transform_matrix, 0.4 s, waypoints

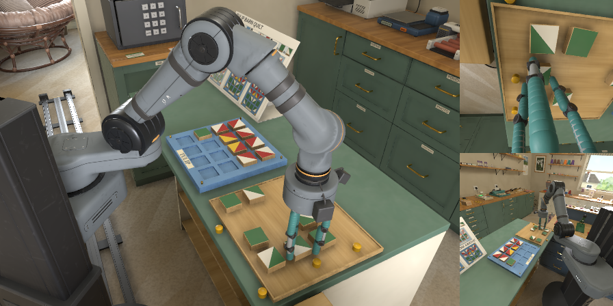R 147 -517 33, 0 0 -100, -9 100 0, 54. Base. Camera -411 -568 671, 76 29 -58, 36 -93 0
matrix: -0.996 -0.088 0.002 0.147 -0.088 0.996 0.002 -0.517 -0.002 0.002 -1.000 0.033; gripper: 0.054
base: 0.000 0.000 0.000

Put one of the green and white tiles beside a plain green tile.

matrix: -0.995 -0.099 0.000 0.163 -0.099 0.995 -0.003 -0.499 0.001 -0.003 -1.000 0.066; gripper: 0.044
